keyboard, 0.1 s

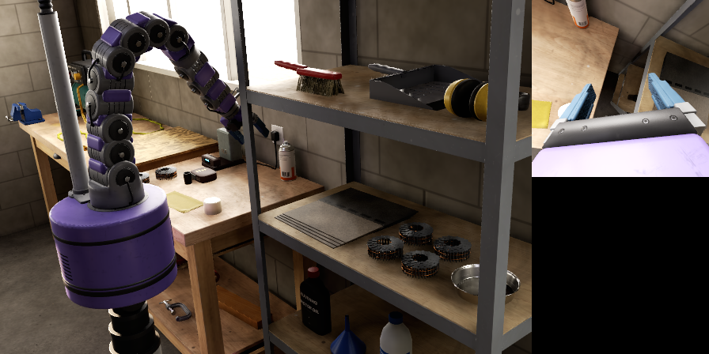R -87 551 1940, 50 80 33, 82 -31 -48, 94. Base. Camera 836, -3 34 94, 100 8 0

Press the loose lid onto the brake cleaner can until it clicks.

> a12 f14 w7 k4 q6 l1
